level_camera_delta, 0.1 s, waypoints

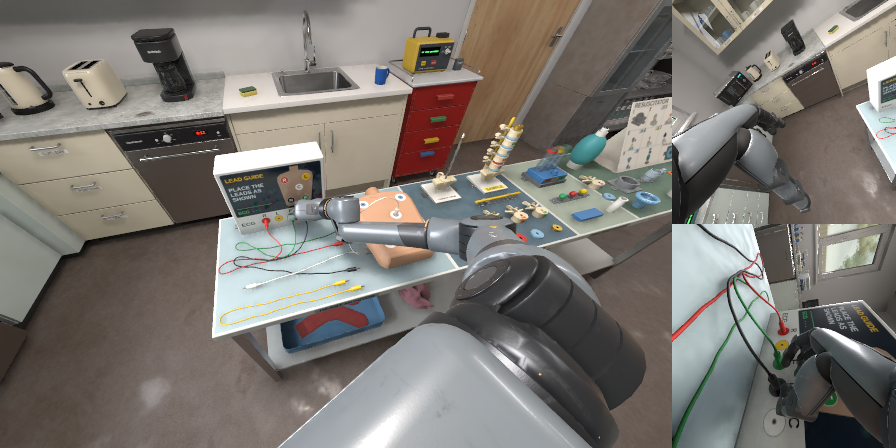R -117 598 593, -25 71 66, -97 -21 -13, 11, tips 12 28 106, 26 66 110, 6 44 74, -13 40 66. L -514 63 130, 0 100 0, 58 0 -81, 96, tips 17 13 122, 29 -106 123, 6 -107 125, -18 -107 121. Base. Head -36 47. Camera 661, 0 74 68, 100 0 0

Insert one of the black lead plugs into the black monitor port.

R512503493502503499499t502500501i500499500m500500501r500500501 L500500500 B500500500 E503499
